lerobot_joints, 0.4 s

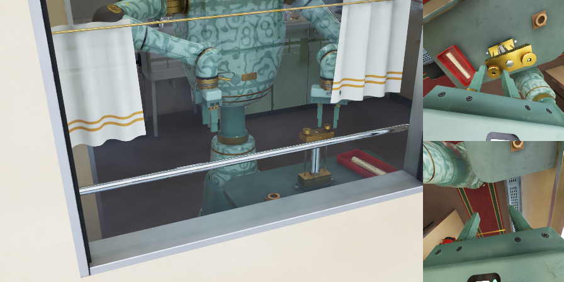R joints 89 53 -121 132 89 -79 20, 289 -217 243, 0 1 -100, 100 -6 0, 64. L joints 40 27 -55 101 93 -128 61, 402 142 213, -1 0 -100, -63 -78 1, 36. Torso joints 554. Base. Camera 1544 -742 778, -84 36 -40, 40 91 -4
{"right_j1.pos": 88.9, "right_j2.pos": 52.9, "right_j3.pos": -120.7, "right_j4.pos": 131.6, "right_j5.pos": 88.6, "right_j6.pos": -79.0, "right_j7.pos": 20.0, "right_grip.pos": 58, "left_j1.pos": 40.0, "left_j2.pos": 27.1, "left_j3.pos": -54.6, "left_j4.pos": 100.7, "left_j5.pos": 93.4, "left_j6.pos": -127.7, "left_j7.pos": 61.2, "left_grip.pos": 33, "t1.pos": 553.7, "forward.pos": 0.0, "left.pos": 0.0, "turn_left.pos": 0.0}

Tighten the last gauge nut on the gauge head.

{"right_j1.pos": 88.7, "right_j2.pos": 52.9, "right_j3.pos": -120.7, "right_j4.pos": 131.5, "right_j5.pos": 88.5, "right_j6.pos": -78.9, "right_j7.pos": 19.9, "right_grip.pos": 58, "left_j1.pos": 41.1, "left_j2.pos": 27.6, "left_j3.pos": -56.2, "left_j4.pos": 100.5, "left_j5.pos": 93.5, "left_j6.pos": -126.2, "left_j7.pos": 115.8, "left_grip.pos": 33, "t1.pos": 554.4, "forward.pos": 0.0, "left.pos": 0.1, "turn_left.pos": 0.0}
